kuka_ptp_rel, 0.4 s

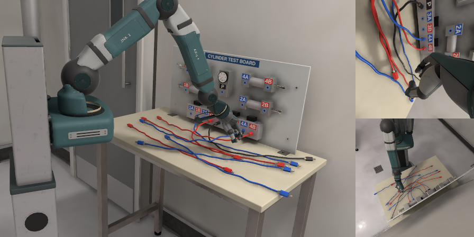R joints 4 42 112 -20 -54, 643 -56 924, 29 -51 -81, 80 60 -9, 16, tips 17 25 106, 17 69 107, 6 44 74. Torso joints 705. Base. Camera -114 -1030 1396, 42 85 -31, 90 -43 5

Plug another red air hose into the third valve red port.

PTP_REL {A1 0.42, A2 2.10, A3 -0.34, A4 -2.06, A5 1.87}
GRIP(16.3)
